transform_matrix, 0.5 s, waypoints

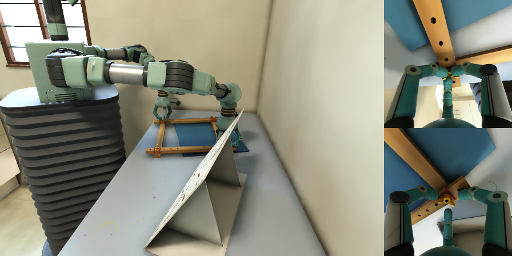R 613 -318 40, 0 0 -100, 1 -100 0, 42, tips 0 -29 133, 25 14 133, -25 15 133. L 459 111 29, -1 1 -100, -10 -99 -1, 10, tips 0 15 131, 8 -5 130, -12 -8 132. Base. Camera 131 -1026 500, 38 83 -41, 91 -40 1
right matrix: 1.000 0.006 -0.003 0.613 0.006 -1.000 -0.002 -0.318 -0.003 0.002 -1.000 0.040; gripper: 0.042; thumb: 0.000 -0.029 0.133; index: 0.025 0.014 0.133; middle: -0.025 0.015 0.133
left matrix: 0.994 -0.105 -0.011 0.459 -0.105 -0.994 0.014 0.111 -0.013 -0.013 -1.000 0.029; gripper: 0.010; thumb: 0.000 0.015 0.131; index: 0.008 -0.005 0.130; middle: -0.012 -0.008 0.132
base: 0.000 0.000 0.000

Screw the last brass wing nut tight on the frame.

right matrix: 0.777 0.629 0.000 0.614 0.629 -0.777 -0.004 -0.317 -0.003 0.003 -1.000 0.040; thumb: 0.000 -0.030 0.133
left matrix: 0.995 -0.101 -0.011 0.459 -0.101 -0.995 0.013 0.111 -0.013 -0.012 -1.000 0.028; gripper: 0.000; thumb: 0.000 0.008 0.127; index: -0.001 -0.008 0.125; middle: -0.001 0.006 0.119
base: 0.000 0.000 0.001
